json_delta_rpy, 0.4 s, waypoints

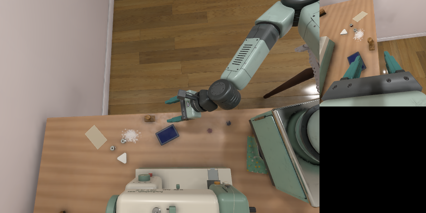R 384 -221 94, 75 -9 -66, -12 -99 0, 65. Camera 386 -92 710, 6 -25 -97, -97 22 -11

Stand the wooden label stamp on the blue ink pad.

{"arm": {"position": {"x": 8.2, "y": -0.8, "z": 0.1}}}
